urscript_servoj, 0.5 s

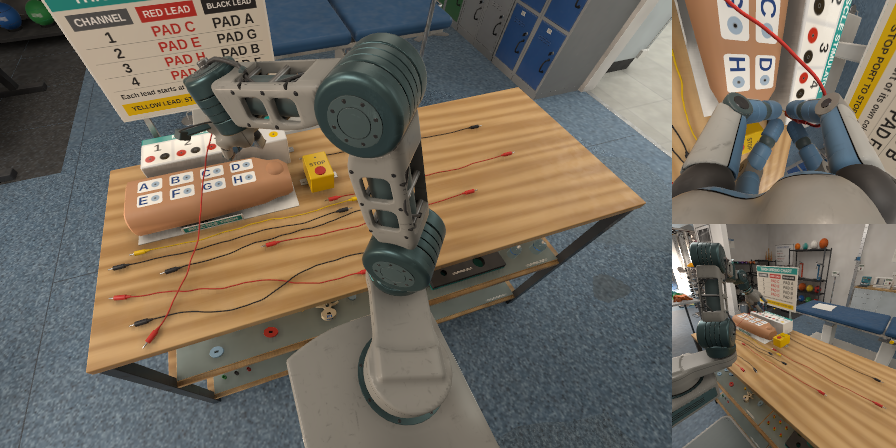R joints 16 -63 11 105 32 36 60, 632 173 1027, 56 -3 -83, 64 -62 45, 16, tips 0 -17 156, 17 0 157, 0 19 157, -13 0 156. Torso joints 566. Base. Head -18 56. Camera 8 141 1526, 53 -17 -83, -31 -95 0
servoj([0.2880, -1.1043, 0.1850, 1.8278, 0.5564, 0.6339, 1.0409])
rq_move(229)
set_thumb([0.000, -0.017, 0.156])
set_index([0.017, 0.000, 0.157])
set_middle([0.000, 0.019, 0.157])
set_ring([-0.013, 0.000, 0.156])
set_torso([0.566])
set_base([0.000, 0.000, 0.0000])
set_head([-0.3161, 0.9745])

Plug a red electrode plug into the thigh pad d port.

servoj([0.3422, -1.1019, 0.2547, 1.8949, 0.3937, 0.4567, 1.3069])
rq_move(253)
set_index([0.013, 0.000, 0.155])
set_middle([0.000, 0.014, 0.156])
set_base([0.000, 0.000, -0.0002])
set_head([-0.3143, 0.9741])
